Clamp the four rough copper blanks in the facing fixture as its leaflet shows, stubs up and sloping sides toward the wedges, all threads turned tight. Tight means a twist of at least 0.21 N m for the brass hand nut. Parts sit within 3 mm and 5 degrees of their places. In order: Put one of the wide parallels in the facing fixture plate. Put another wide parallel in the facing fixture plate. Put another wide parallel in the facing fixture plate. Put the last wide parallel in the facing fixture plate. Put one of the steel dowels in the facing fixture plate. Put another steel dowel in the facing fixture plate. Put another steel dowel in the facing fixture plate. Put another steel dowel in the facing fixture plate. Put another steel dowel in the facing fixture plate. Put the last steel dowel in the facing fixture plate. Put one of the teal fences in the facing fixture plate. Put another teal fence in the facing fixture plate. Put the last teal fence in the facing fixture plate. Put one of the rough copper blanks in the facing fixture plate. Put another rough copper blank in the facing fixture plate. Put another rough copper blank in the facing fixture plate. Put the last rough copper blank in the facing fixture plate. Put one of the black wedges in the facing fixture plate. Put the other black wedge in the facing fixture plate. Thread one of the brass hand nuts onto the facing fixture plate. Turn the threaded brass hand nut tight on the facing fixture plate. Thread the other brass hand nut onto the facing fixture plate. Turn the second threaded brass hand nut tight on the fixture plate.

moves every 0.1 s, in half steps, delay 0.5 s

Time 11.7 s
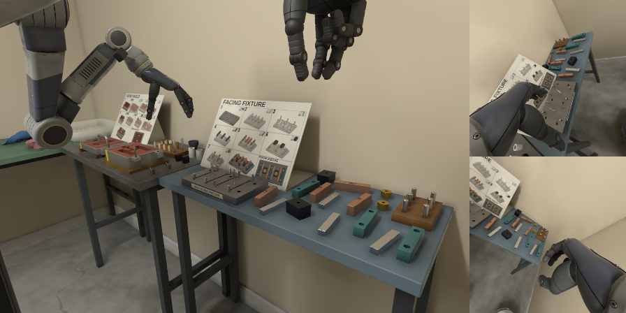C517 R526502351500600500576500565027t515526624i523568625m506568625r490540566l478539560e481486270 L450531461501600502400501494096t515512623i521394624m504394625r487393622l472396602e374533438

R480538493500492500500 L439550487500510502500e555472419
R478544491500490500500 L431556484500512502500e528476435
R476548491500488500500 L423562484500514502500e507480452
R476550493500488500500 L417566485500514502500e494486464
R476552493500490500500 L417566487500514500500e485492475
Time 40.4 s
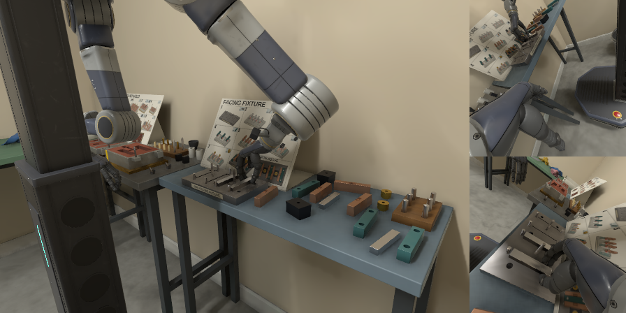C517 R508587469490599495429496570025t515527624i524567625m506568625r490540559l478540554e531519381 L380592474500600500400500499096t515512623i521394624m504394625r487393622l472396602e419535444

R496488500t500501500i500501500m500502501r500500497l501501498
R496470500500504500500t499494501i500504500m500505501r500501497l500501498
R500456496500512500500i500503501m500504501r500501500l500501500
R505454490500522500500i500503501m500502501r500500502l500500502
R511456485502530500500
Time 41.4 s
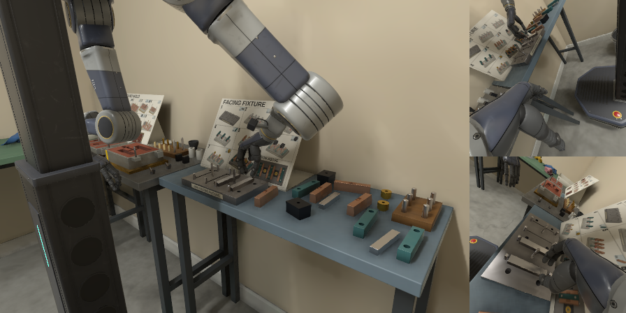C517 R508579468490599496436496577024t515528624i523566625m506568625r490541562l479540555e531518376 L380592474500600500400500499096t515512623i521394624m504394625r487393622l472396602e419535444

R524492463500536498500l500499501
R524496461500536500500r500500501
R524498461500536500500
R524500463500536498500e460496458
R524500463498536498500e478484459
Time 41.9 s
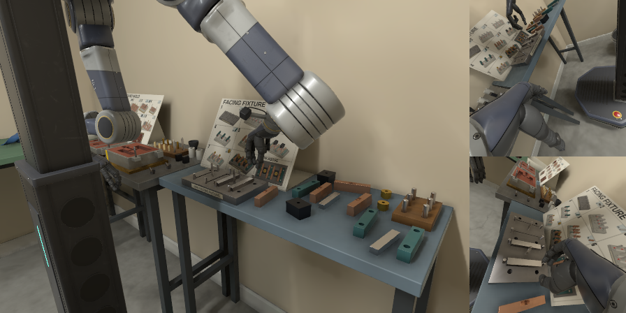C517 R514571460490599500465496594025t515527624i523566625m506567626r490541565l479540558e526517360 L381592474500600500400500499096t515512623i521394624m504394625r487393622l472396602e419535444

R526500463498536498500e490472459
R526500463500536498500e490472463
R526500463500536498500e486476465
R524498463500536500500e482482471
R524498463498536500500e477486475
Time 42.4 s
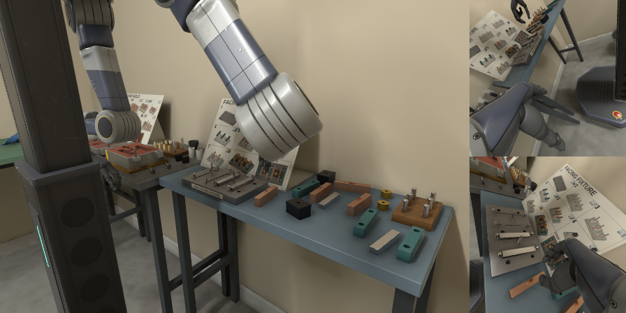C517 R521570450492600504500496600025t515527624i523566625m506567626r490541566l479539559e514517346 L381592474500600500400500499096t515512623i521394624m504394625r487393622l472396602e419535444

R524500463498536498500e483482477
R524500463500536498500e499472478
R524500463500536500500e509470480
R526500463498536500500e513472485
R526500463498538498500e511476489
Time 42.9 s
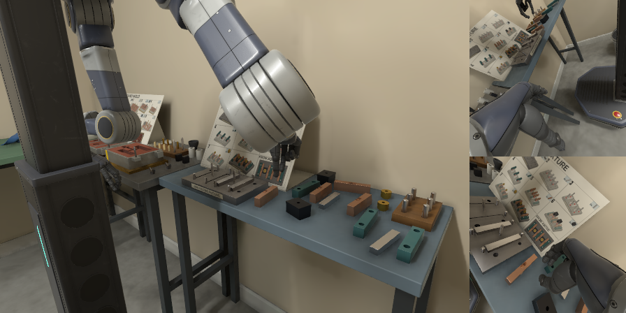C517 R529570440495600506534496594025t515527624i523566625m506567626r490541566l479539559e510510336 L381592474500600500400500499096t515512623i521394624m504394625r487393622l472396602e419535444

R524498465500538498500e509480490
R524498465500536500500e506484492
R524500465498536500500e506486492
R524500465498536500500e504490498
R524500463498536500500e506490498
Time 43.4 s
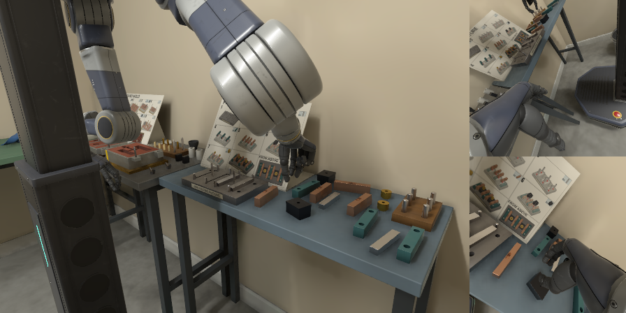C517 R536570430498600507564496577025t515527624i523566625m506567626r490541566l479539559e509503330 L381592474500600500400500499096t515512623i521394624m504394625r487393622l472396602e419535444

R526500463498538498500e516488499
R526500465498538498500e524486501
R526500465498536500500e526484505
R526500465498536500500e530482506
R524498465498536500500e532482510
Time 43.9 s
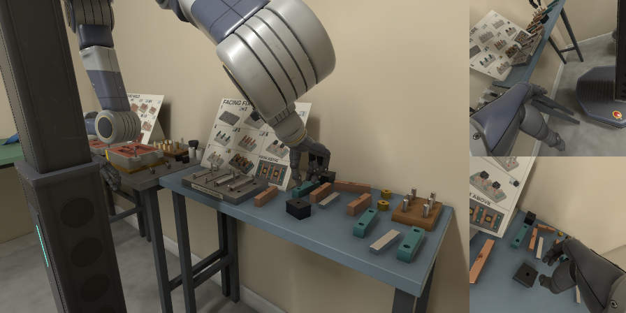C517 R543570420501600506587496550025t515527624i523566625m506567626r490541566l479539559e511499328 L381592474500600500400500499096t515512623i521394624m504394625r487393622l472396602e419535444

R524498463498536500500e532480510
R524500465498536500500e524488509
R526500465498536500500e513500511
R526498465498536500500e518494509
R524498465498536500500e514498509
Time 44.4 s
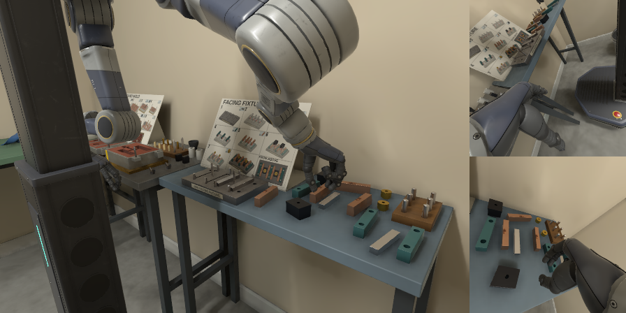C517 R551570410503600504599496516025t515527624i523566625m506567626r490541566l479539559e517495329 L381592474500600500400500499096t515512623i521394624m504394625r487393622l472396602e419535444

R524498465498536500500e502510508
R524500465498536500500e494516504
R524500465498536500500e494518506
R524502465498536500500e494520506
R524506465498536500500e495522510
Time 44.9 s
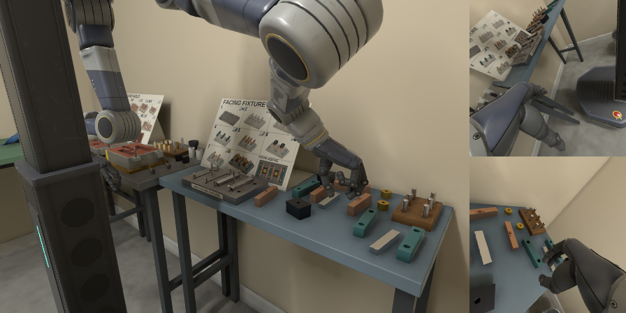C517 R559570400504600502598496481025t515527624i523566625m506567626r490541566l479539559e523491331 L381592474500600500400500499096t515512623i521394624m504394625r487393622l472396602e419535444

R524512465498536500500e497522512
R522520469500536500500e499526516
R519528475500536500500e501532522
R513536483498530500500e501532526
R507542488498518500500e501526522
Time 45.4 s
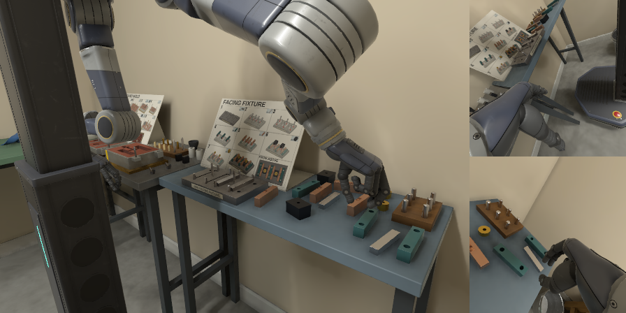C517 R566570390504600499586496449025t515527624i523567625m506567626r490541566l479539559e522495333 L381592474500600500400500499096t515512623i521394624m504394625r487393622l472396602e419535444

R502538494500510500500
R500524498
R498512500
hold
R498500500
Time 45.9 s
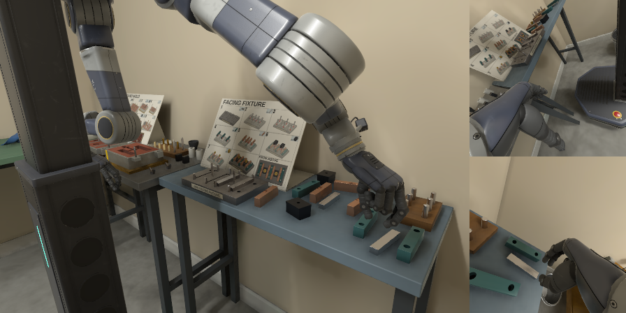C517 R572577383503600497564496423025t515527624i523567625m506567626r490541566l479539559e521503338 L381592474500600500400500499096t515512623i521394624m504394625r487393622l472396602e419535444

hold
hold
hold
R498510500
R498522500
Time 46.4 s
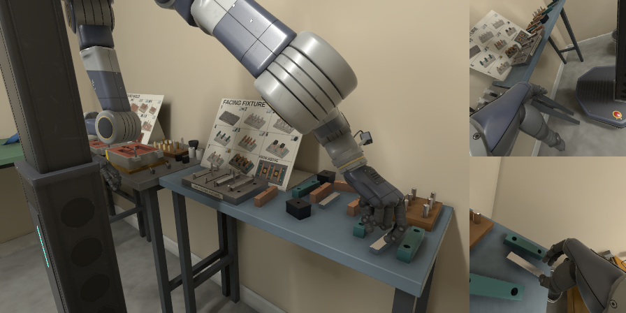C517 R572584382503600497561496421025t515527624i523567625m506567626r490541566l479539559e521506340 L381592474500600500400500499096t515512623i521394624m504394625r487393622l472396602e419535444

R498530502
R498532502
R498524500
R498514500
hold
R498500500
hold
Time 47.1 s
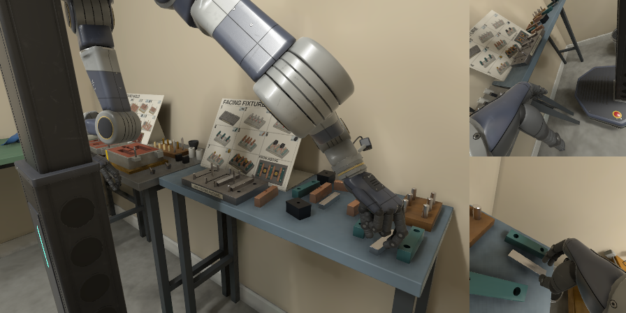C517 R572588382502600497561496421025t515527624i523567625m506567626r490541566l479539559e521508342 L381592474500600500400500499096t515512623i521394624m504394625r487393622l472396602e419535444

hold
Rt500504501i500495500m500494500
hold
Rt500504500i500495500m500494500
Rt500506500i500495500m500494500
Rt500502500i500494500m500499500
Rt501509497i500496498m500496497r500500499
